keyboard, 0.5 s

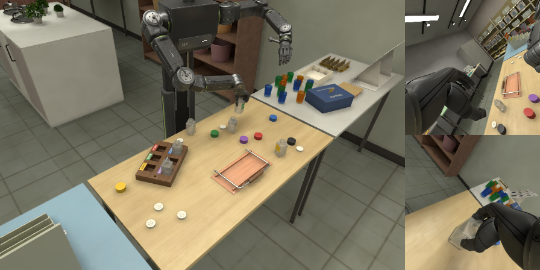R 233 861 1419, 0 100 0, 56 0 83, 38, tips 13 14 104, 18 64 105, 4 65 105, -10 65 102, -23 61 92. L 421 598 1394, -10 86 -49, 16 50 85, 54, tips 12 -6 104, 17 -72 105, 3 -73 106, -11 -73 102, -23 -75 92. Base. Camera 970, 1 61 79, 100 -2 0

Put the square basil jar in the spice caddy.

R> a64 r43 s59 e24 l1 x15 thumb 0 1 0 L> x1
